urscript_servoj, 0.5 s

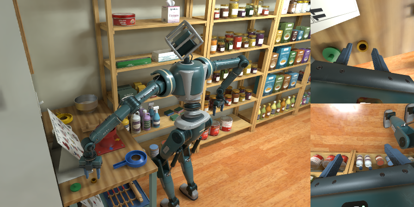R joints 72 128 -147 124 42 -29 18, -4 -449 756, -1 0 -100, 0 100 0, 110. L joints 92 107 -145 40 134 -58 55, -1 789 819, -1 0 -100, -71 -70 1, 52. Torso joints 419. Base. Camera -937 1218 1751, 65 -62 -45, -69 -72 0
servoj([1.2580, 2.2418, -2.5628, 2.1594, 0.7399, -0.5025, 0.3134]) # right
rq_move(0) # right
servoj([1.6132, 1.8711, -2.5385, 0.7065, 2.3398, -1.0147, 0.9602]) # left
rq_move(136) # left
set_torso([0.419])
set_base([0.000, 0.000, 0.0000])

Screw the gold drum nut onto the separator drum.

servoj([1.2565, 2.2420, -2.5618, 2.1600, 0.7401, -0.5020, 0.3138]) # right
servoj([1.9827, 1.9587, -2.5514, 0.6333, 1.9668, -1.1041, 1.0058]) # left
set_base([0.000, 0.000, -0.0003])
